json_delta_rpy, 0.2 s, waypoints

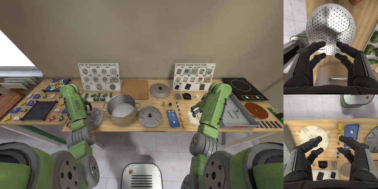R 454 -411 184, 0 0 -100, 0 100 0, 43, tips 18 -30 146, 18 30 146, -18 30 146, -18 -30 146. L 505 441 123, 0 0 -100, 100 10 0, 26, tips 18 21 146, 18 -21 147, -18 -21 146, -18 21 146. Base. Head 0 49. Camera 111 1 801, 65 0 -76, 0 -100 0

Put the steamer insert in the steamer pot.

{"right": {"position": {"x": -0.1, "y": -0.3, "z": -0.1}, "grip": 0.35, "thumb": {"thumb_x": 0.0, "thumb_y": -0.2, "thumb_z": 0.1}, "index": {"index_x": 0.0, "index_y": 0.9, "index_z": -0.2}, "middle": {"middle_x": 0.0, "middle_y": 0.9, "middle_z": -0.2}, "ring": {"ring_x": 0.0, "ring_y": 0.1, "ring_z": -0.2}}, "left": {"position": {"x": 0.1, "y": 0.3, "z": -14.0}, "rotation": {"roll": 0.1, "pitch": -0.1, "yaw": 0.0}, "index": {"index_x": 0.0, "index_y": 0.1, "index_z": 0.1}, "middle": {"middle_x": 0.0, "middle_y": 0.1, "middle_z": 0.1}, "ring": {"ring_x": 0.0, "ring_y": -0.1, "ring_z": 0.1}}, "base": {"forward": -0.2, "left": 0.0, "turn_left": 0.0}, "head": {"pan": -0.2, "tilt": 0.0}}
